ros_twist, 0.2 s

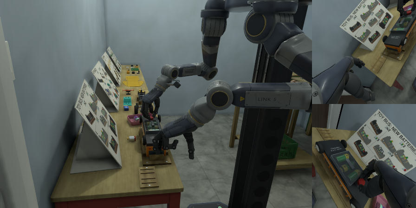R 378 -150 111, 0 1 -100, 91 40 0, 17, tips 14 30 124, 23 62 125, 6 62 125, -10 42 56, -22 42 51. L 349 256 156, 0 0 -100, -91 42 0, 90, tips 15 6 124, 24 -100 126, 7 -100 125, -10 -41 66, -22 -39 59. Base. Camera 495 844 530, -13 -93 -34, -99 13 2

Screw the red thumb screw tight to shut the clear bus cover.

right_twist: {linear: {x: 0.005, y: 0.002, z: 0.004}, angular: {x: -0.01, y: 0.00, z: -1.69}}
right_gripper: {position: 0.001}
right_thumb: {thumb_x: 0.000, thumb_y: 0.000, thumb_z: 0.000}
right_index: {index_x: 0.000, index_y: 0.000, index_z: 0.000}
right_middle: {middle_x: 0.000, middle_y: 0.000, middle_z: 0.000}
right_ring: {ring_x: 0.000, ring_y: 0.000, ring_z: 0.000}
right_little: {little_x: 0.000, little_y: 0.000, little_z: 0.000}
left_twist: {linear: {x: 0.000, y: 0.002, z: -0.001}, angular: {x: 0.00, y: 0.00, z: 0.00}}
left_gripper: {position: 0.090}
left_thumb: {thumb_x: 0.000, thumb_y: 0.000, thumb_z: 0.000}
left_index: {index_x: 0.000, index_y: 0.000, index_z: 0.000}
left_middle: {middle_x: 0.000, middle_y: 0.000, middle_z: 0.000}
left_ring: {ring_x: 0.000, ring_y: 0.000, ring_z: 0.000}
left_little: {little_x: 0.000, little_y: 0.000, little_z: 0.000}
cmd_vel: {linear: {x: 0.000, y: 0.000}, angular: {z: 0.00}}
